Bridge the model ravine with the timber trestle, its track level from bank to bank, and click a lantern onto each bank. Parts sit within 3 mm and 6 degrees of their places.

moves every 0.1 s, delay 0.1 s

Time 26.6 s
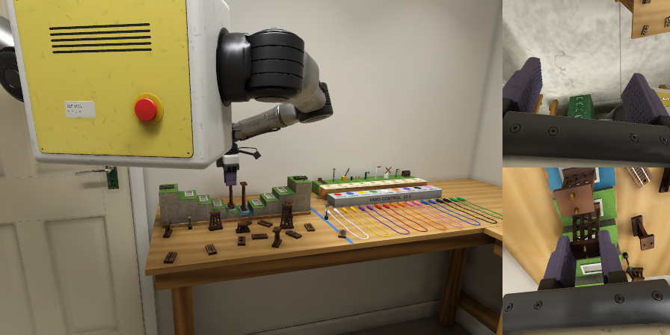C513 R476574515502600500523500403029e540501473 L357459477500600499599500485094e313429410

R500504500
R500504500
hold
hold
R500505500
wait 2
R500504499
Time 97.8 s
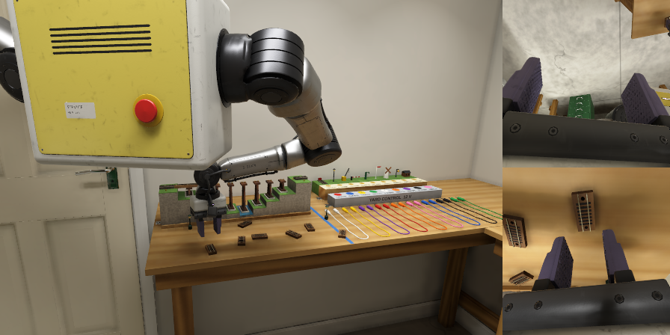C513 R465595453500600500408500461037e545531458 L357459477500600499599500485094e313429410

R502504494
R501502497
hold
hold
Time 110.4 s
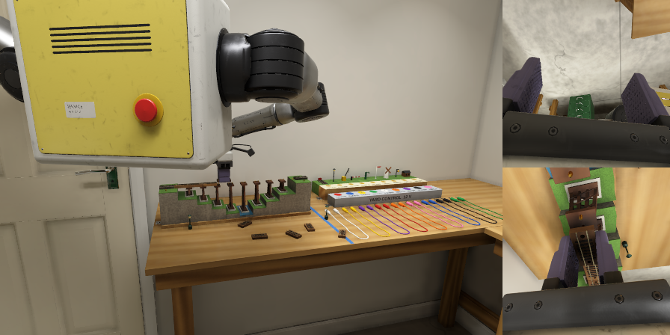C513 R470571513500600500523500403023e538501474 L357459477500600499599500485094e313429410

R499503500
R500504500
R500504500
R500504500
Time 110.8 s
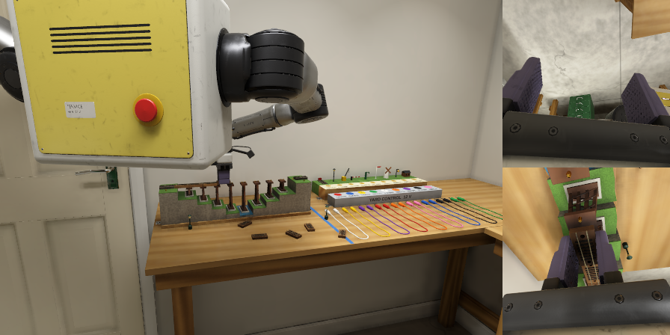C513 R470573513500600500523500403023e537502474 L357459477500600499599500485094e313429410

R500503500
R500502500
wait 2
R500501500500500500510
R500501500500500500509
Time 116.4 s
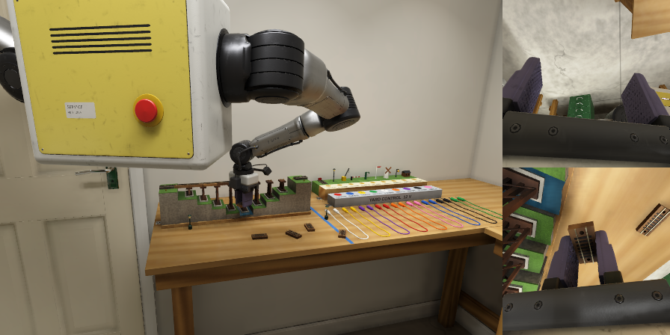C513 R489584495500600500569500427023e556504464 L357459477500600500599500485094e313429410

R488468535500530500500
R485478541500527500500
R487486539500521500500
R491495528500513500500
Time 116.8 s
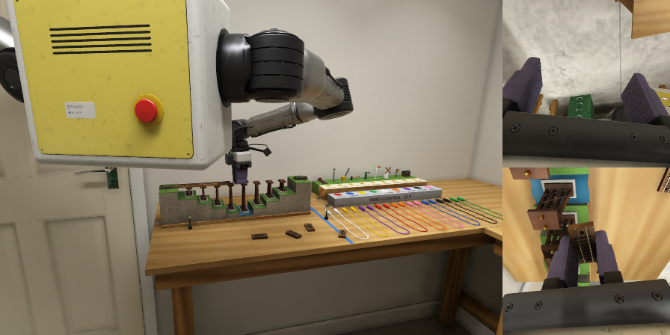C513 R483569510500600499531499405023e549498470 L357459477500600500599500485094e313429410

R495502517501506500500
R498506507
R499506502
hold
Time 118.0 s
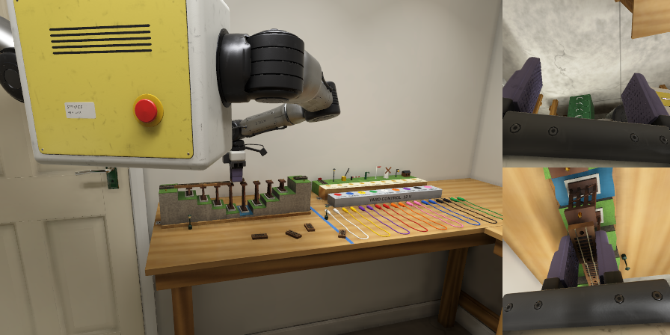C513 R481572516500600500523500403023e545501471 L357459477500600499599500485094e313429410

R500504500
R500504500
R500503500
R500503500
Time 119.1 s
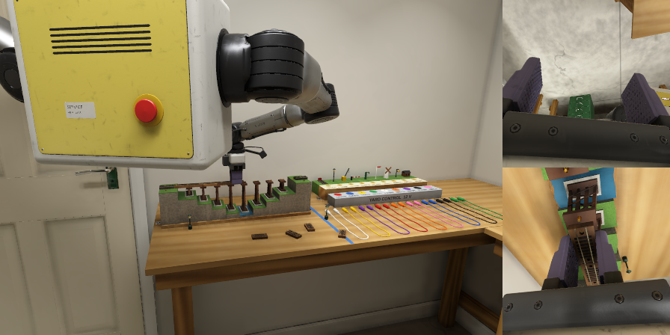C513 R481574516500600500523500403025e544502471 L357459477500600499599500485094e313429410

hold
hold
hold
R500492499
R501484496
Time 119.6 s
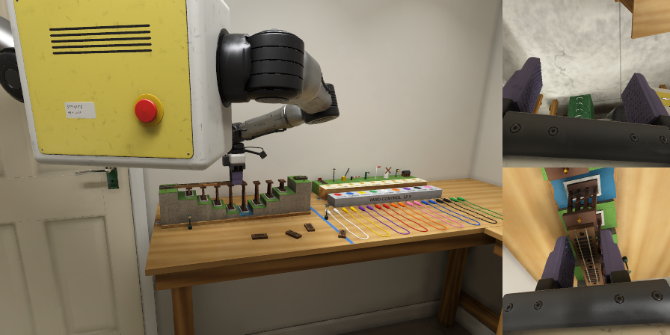C513 R481574516500600500523500403032e545501471 L357459477500600499599500485094e313429410

R503483485
R507490472500501500505
R512504461e525498486
R517516455500502500500e527502483
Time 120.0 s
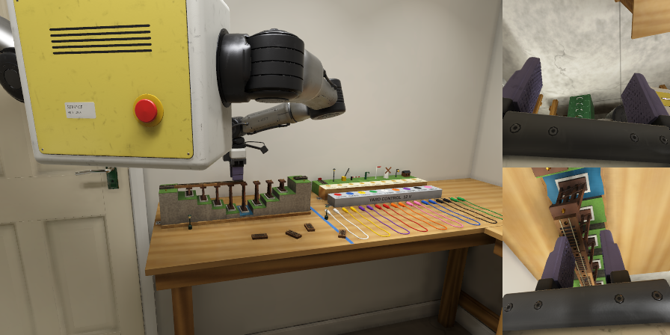C513 R483568508500600500522500403032e552498467 L357459477500600500599500485094e313429410

R520528452499503500500e526512480
R523536453
R524540456500502500500
R523539459500503500500
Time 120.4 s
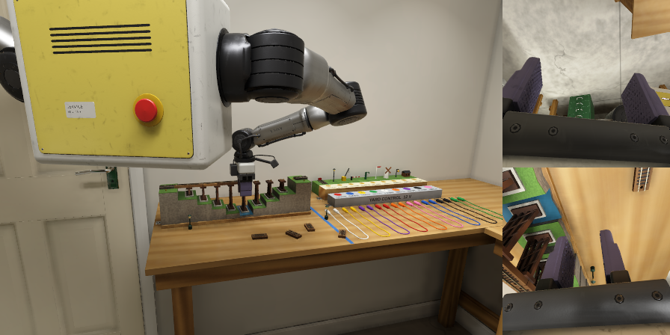C513 R492581488500600500520500402037e564505458 L357459477500600500599500485094e313429410

R519533466
R515526473
R510518482
R507512488500501500500
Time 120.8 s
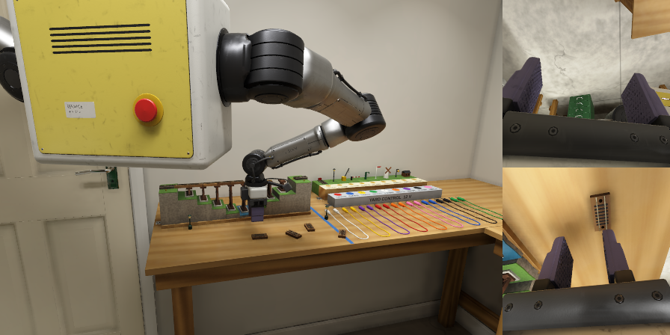C513 R500593475500600500517500401037e569510451 L357459477500600500599500485094e313429410

R504507493
R503505495
hold
hold
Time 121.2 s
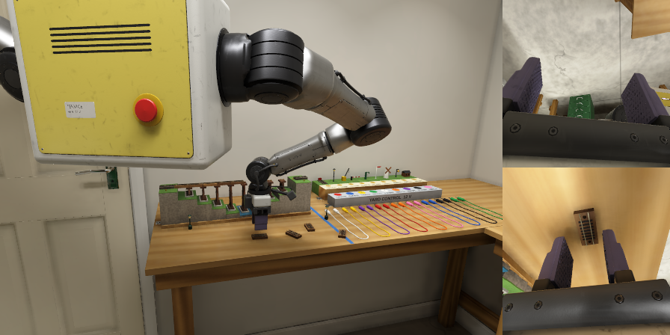C513 R502597471500600500516500401037e571513448 L357459477500600500599500485094e313429410

hold
R500510500
R499519500
R499521500e493509503
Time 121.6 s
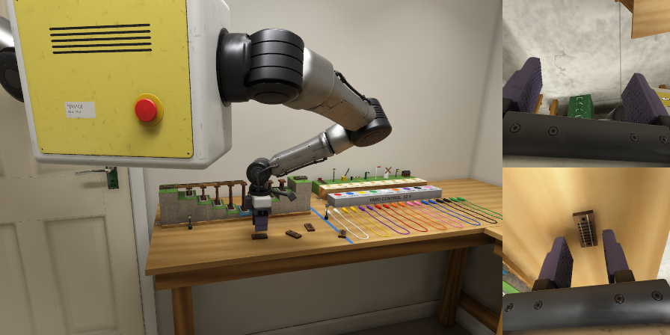C513 R502600471500600500516500401037e570515448 L357459477500600500599500485094e313429410

R500516500
R501509500
hold
hold
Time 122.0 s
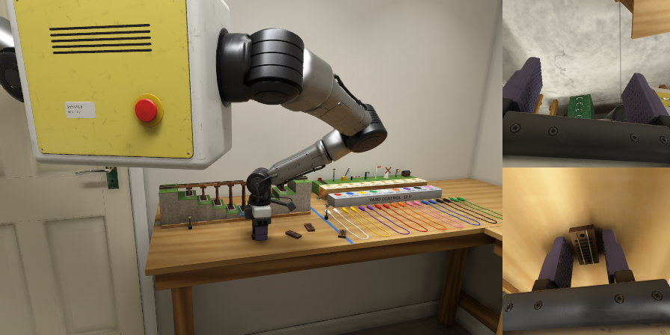C513 R502606471500600500516500401037e568517449 L357459477500600499599500485094e313429410

R500500501500500500463
hold
hold
hold
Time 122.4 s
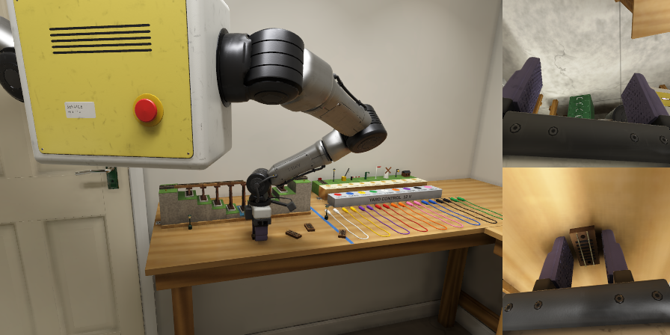C513 R502606471500600500516500401027e568517449 L357459477500600499599500485094e313429410

hold
hold
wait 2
R500491501
R499480504
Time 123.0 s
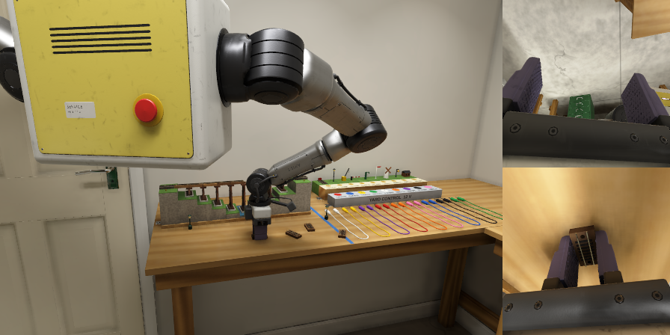C513 R502605471500600500516500401023e568516449 L357459477500600499599500485094e313429410

R499469515
R498463527500499500500
R496458538500498500500
R495456544500498500500
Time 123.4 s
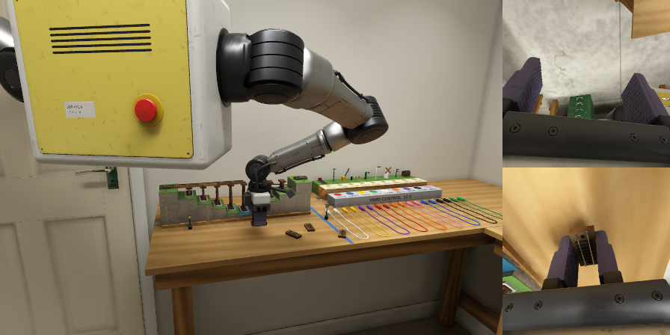C513 R501592479500600500517500402023e569507453 L357459477500600499599500485094e313429410

R495456546500498500500
R494458547500497500500e486474519
R493463548e482477520
R492470549500498500500
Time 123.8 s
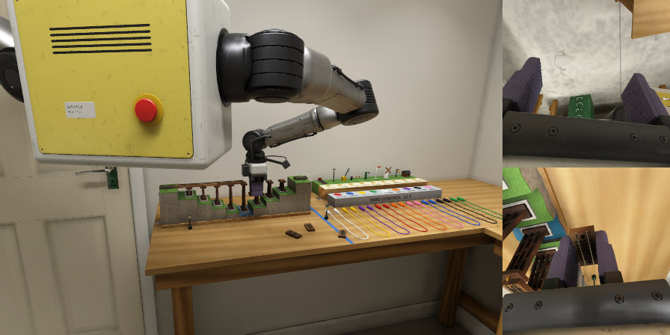C513 R499575497500600500520500402023e565499458 L357459477500600499599500485094e313429410

R492483544
R493495536500499500500
R495503524
R497507514
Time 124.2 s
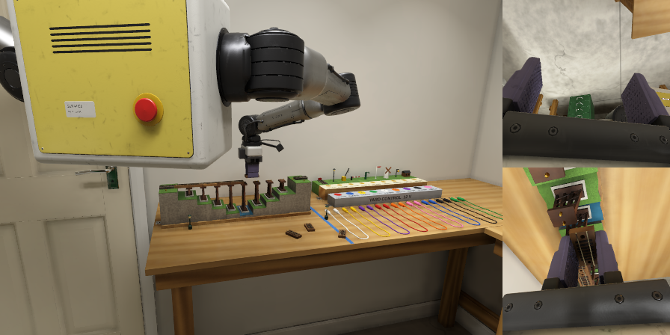C513 R495567517500600499523499403023e554496467 L357459477500600499599500485094e313429410

R498508506
R499506502
R501503500
R501501500
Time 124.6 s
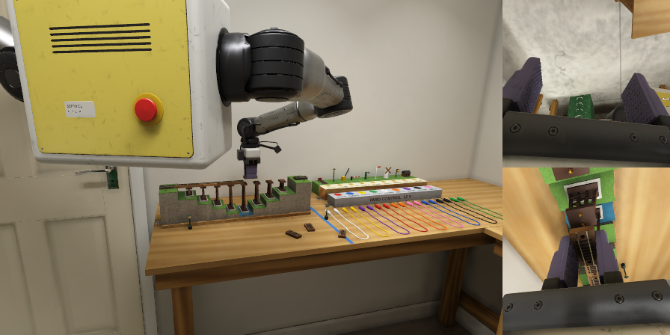C513 R494570519500600500523500403023e552497468 L357459477500600499599500485094e313429410

hold
hold
R500501500
R499503500
R499504500
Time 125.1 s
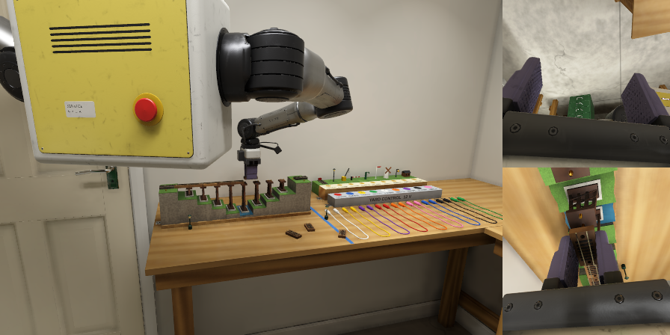C513 R494570519500600500523500403023e552498468 L357459477500600500599500485094e313429410

R500504500
R500504500
R499504500
R499504500
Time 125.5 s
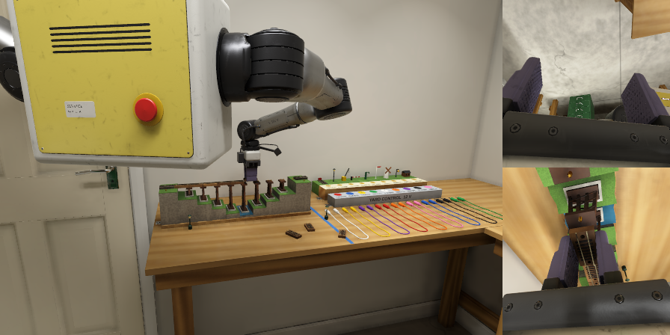C513 R494572519500600500523500403023e552499468 L357459477500600499599500485094e313429410

R500504500
R500504499
R500503500
R500502500
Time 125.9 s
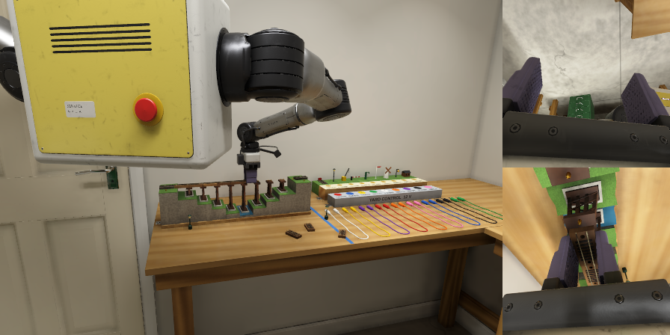C513 R494574519500600500523500403023e551500468 L357459477500600499599500485094e313429410

hold
hold
R500501500500500500510
R500501500500500500509
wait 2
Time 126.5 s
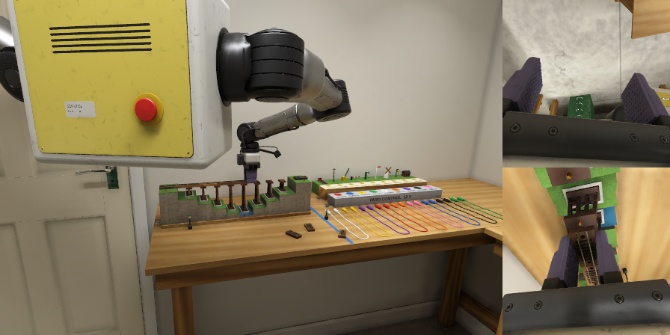C513 R494574519500600500523500403029e551500468 L357459477500600499599500485094e313429410

hold
hold
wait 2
R500491500
R500484498
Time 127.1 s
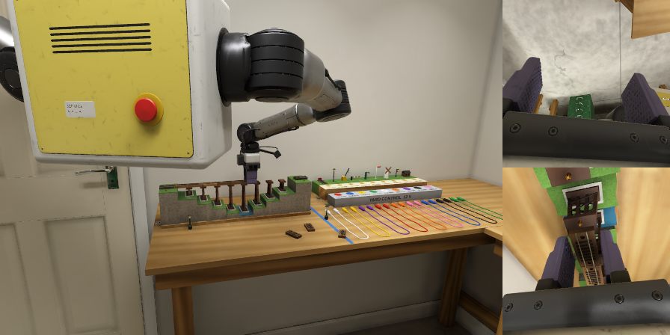C513 R494574519500600500523500403032e551500468 L357459477500600499599500485094e313429410

R502484491500502500500
R505490480500504500505
R511498468500511500500
R517508460500518500500
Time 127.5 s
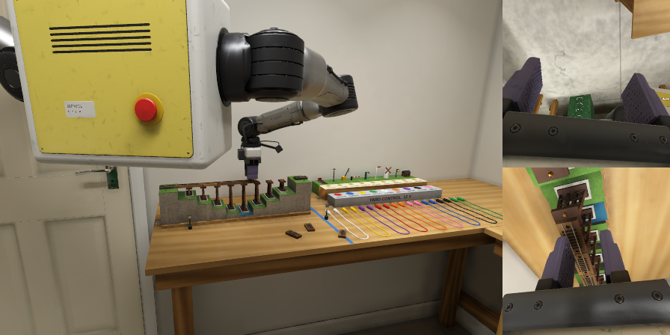C513 R496568511500600500515501401037e558496464 L357459478500600500599500485094e313429410

R526519457499525500500
R532527458499530500500e532510470
R535531462500533500500
R535533465500534500500
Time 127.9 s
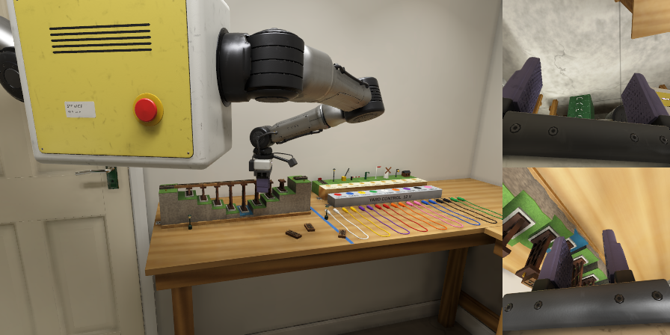C513 R509578494500600500473500404037e572500452 L357459477500600500599500485094e313429410

R535533466500533500500
R535532467500530500500
R530527472500523500500
R523521478500516500500
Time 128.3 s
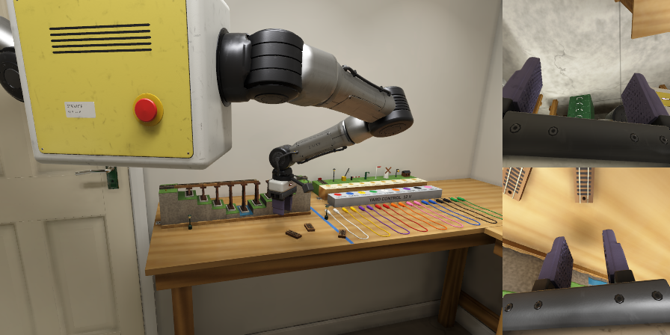C513 R524592480500600500435500424037e582507437 L357459477500600499599500485094e313429410

R516515486500510500500
R511510490499506500500
R507506494
R504504497500501500500
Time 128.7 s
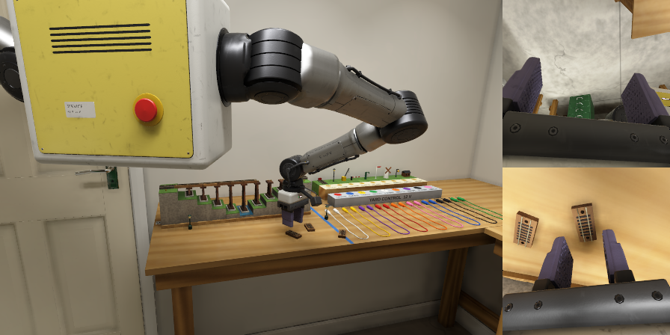C513 R529596476500600500427500431037e584509432 L357459477500600500599500485094e313429410

R502502498
hold
hold
hold
R499510501
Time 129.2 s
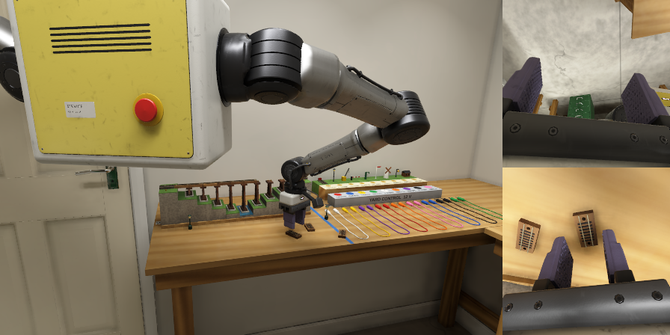C513 R530597475500600500427500431037e585509431 L357459477500600499599500485094e313429410

R499519500500501500500e494508506
R499521499
R500516500
R500510500
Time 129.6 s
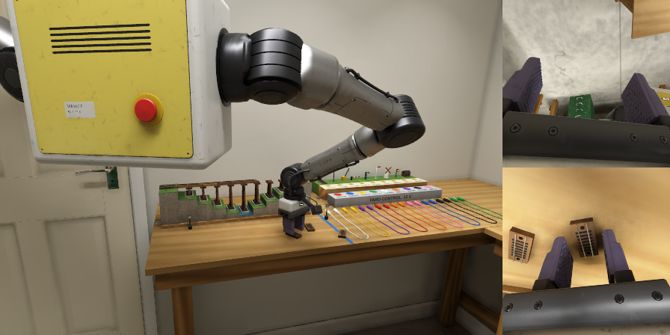C513 R529604475500600500427500432037e582512433 L357459477500600499599500485094e313429410

hold
hold
R501499500500500500463
hold
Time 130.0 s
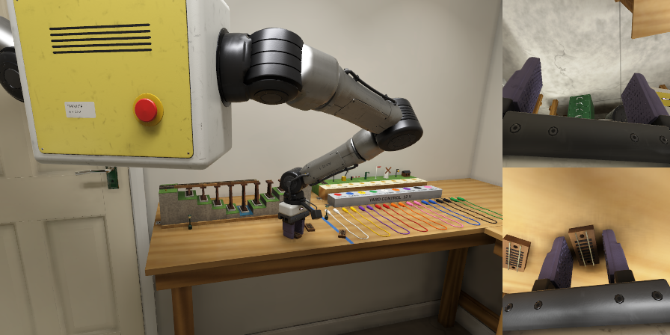C513 R529606475500600500427500432037e582513433 L357459477500600499599500485094e313429410

hold
hold
hold
hold
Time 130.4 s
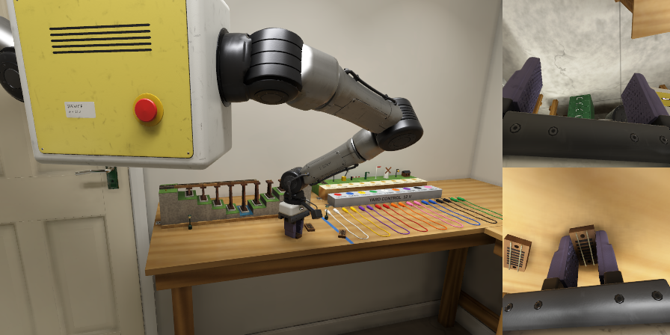C513 R530605475500600500427500432023e582513433 L357459477500600499599500485094e313429410

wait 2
R499491501500499500500
R497480505500497500500
R492470519500490500500
R485465533500482500500
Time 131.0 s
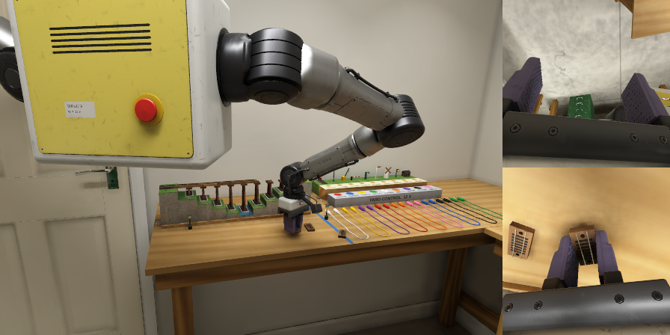C513 R528598478500600500431500427023e582509434 L357459477500600499599500485094e313429410

R479462544500473500500
R477462547500466500500e479479537
R477462548500464500500e476479537
R477463548500464500500e475480534
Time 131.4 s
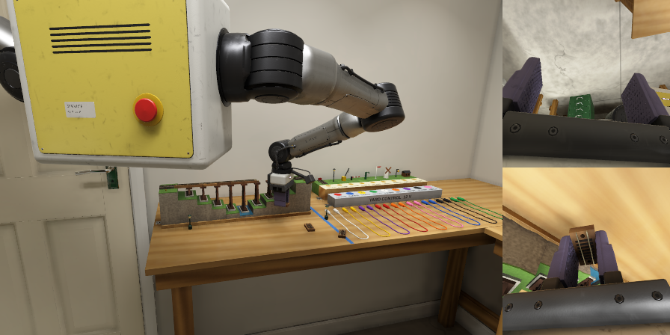C513 R520584495500600500465500406023e577503445 L357459477500600499599500485094e313429410

R477464547500465500500e473482532
R478466546500468500500e472484529
R481473540501476500500e474489524
R485484531501485500500e478493519
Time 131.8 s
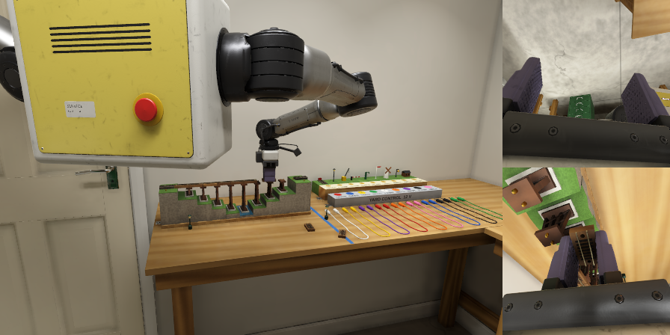C513 R509568517500600500515500401023e563494461 L357459478500600500599500485094e313429410

R491497518500492500500
R496507509
R499510503500499500500
R500508501
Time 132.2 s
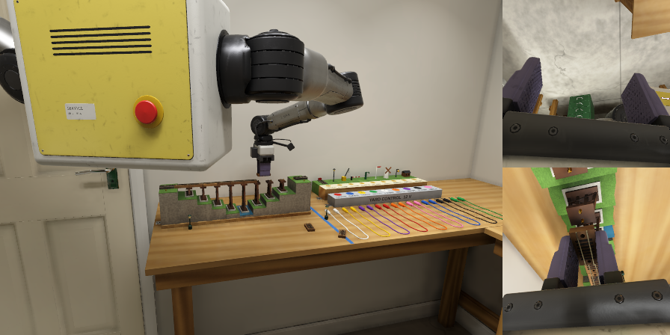C513 R507568522500600500523500403023e558494464 L357459477500600499599500485094e314429410

R500504500
hold
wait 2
R501501500
R501503500
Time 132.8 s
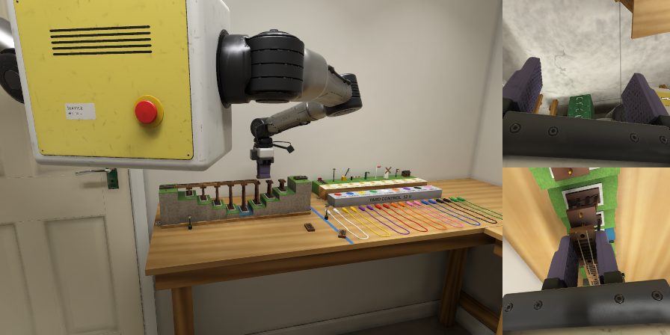C513 R506570522500600500523500403023e558496465 L357459477500600499599500485094e314429410

R500504500
R499504500
R499504500
R499504500
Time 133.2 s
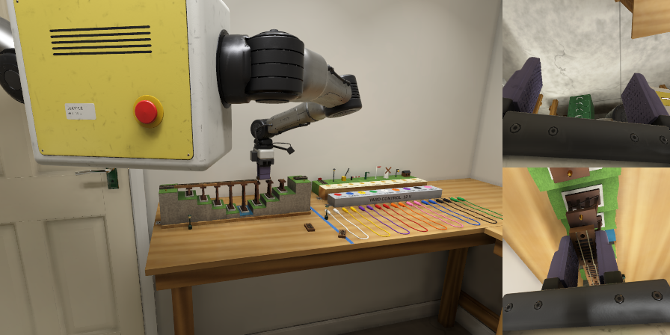C513 R506571522500600500523500403023e557497465 L357459477500600500599500485094e314429410

R499504500
R500504500
R500504499
R500503500
